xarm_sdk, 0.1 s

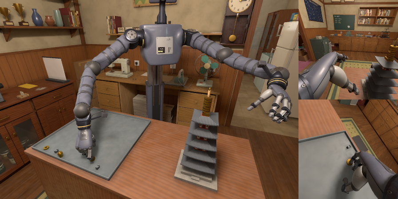R 524 -521 22, -23 10 -97, 96 -13 -24, 34, tips 15 13 111, 15 81 112, 7 43 74, -10 40 66, -21 39 59. L 786 145 294, 3 -70 -71, -93 24 -28, 96, tips 15 12 123, 21 -106 124, 4 -106 125, -13 -107 122, -28 -104 102. Base. Camera 1151 -387 580, -88 23 -42, 26 97 -1
right.set_servo_cartesian([524.0, -521.1, 21.6, -165.9, -3.6, 81.4])
right.set_gripper_position(304)
right.move_thumb(15.2, 12.6, 110.6)
right.move_index(15.1, 80.7, 111.6)
right.move_middle(6.5, 43.2, 74.2)
right.move_ring(-9.6, 40.0, 65.8)
right.move_little(-21.3, 38.6, 59.1)
left.set_servo_cartesian([785.7, 145.3, 293.5, -158.8, -40.2, -118.5])
left.set_gripper_position(850)
left.move_thumb(15.1, 12.0, 123.1)
left.move_index(21.1, -105.7, 124.2)
left.move_middle(4.0, -106.2, 125.3)
left.move_ring(-12.5, -106.9, 121.5)
left.move_little(-28.1, -104.4, 102.2)
base.move(0.0, 0.0, 0.0)

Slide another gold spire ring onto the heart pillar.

right.set_servo_cartesian([520.9, -516.8, 18.5, -165.2, -3.7, 81.5])
right.set_gripper_position(309)
right.move_index(15.5, 82.0, 112.0)
right.move_middle(6.5, 43.2, 74.3)
right.move_ring(-9.7, 39.9, 65.8)
right.move_little(-20.4, 38.7, 58.7)
left.set_servo_cartesian([786.5, 144.8, 293.3, -158.8, -40.2, -118.5])
